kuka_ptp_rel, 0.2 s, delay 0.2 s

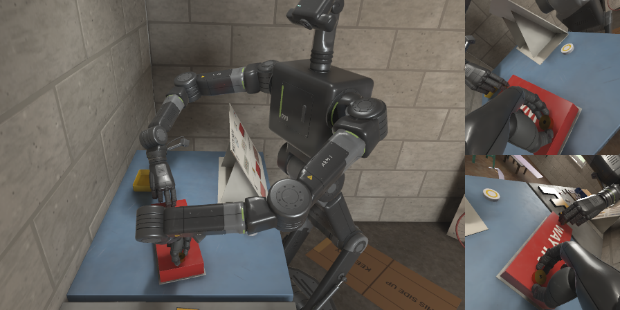R joints 74 44 -95 90 107 -47 -50, 456 -127 64, 0 0 -100, 11 99 0, 24, tips 15 27 124, 24 66 125, 6 66 125, -10 40 66, -21 39 60. L joints 66 17 -67 46 98 -95 -106, 507 118 64, 0 0 -100, 66 75 0, 23, tips 15 -27 124, 24 -65 125, 6 -66 125, -10 -40 66, -21 -39 59. Torso joints 386. Base. Camera 707 760 750, -42 -77 -49, -88 47 3

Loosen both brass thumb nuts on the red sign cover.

R: PTP_REL {A1 -0.80, A2 -1.95, A3 1.91, A4 -3.64, A5 3.41, A6 -5.64, A7 -9.38}
R: GRIP(6.2)
R: SET_thumb({thumb_x 0.6, thumb_y 6.6, thumb_z -1.7})
R: SET_middle({middle_x 0.0, middle_y -0.2, middle_z -1.2})
R: SET_little({little_x -0.1, little_y 0.5, little_z -1.1})
L: PTP_REL {A1 -1.70, A2 2.79, A3 1.49, A4 4.92, A5 -0.06, A6 4.01, A7 7.59}
L: GRIP(6.1)
L: SET_thumb({thumb_x 0.3, thumb_y -2.0, thumb_z -1.3})
L: SET_index({index_x -0.3, index_y 2.7, index_z -0.3})
